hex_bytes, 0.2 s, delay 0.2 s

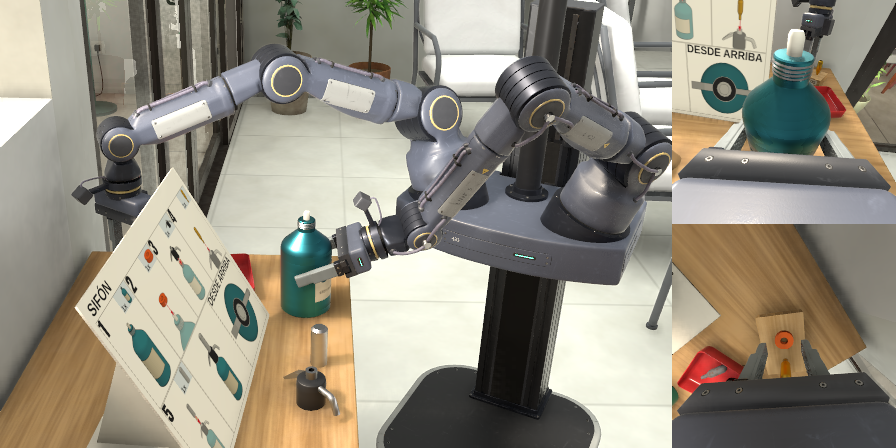R -369 705 1340, 1 100 0, -84 1 55, 48. L -40 690 1272, -93 37 -3, -4 0 100, 89. Base. Camera 773, 1 43 90, 100 -3 0

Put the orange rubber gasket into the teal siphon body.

7FF7FA8658008008008FE8008008008008008004A7800800800
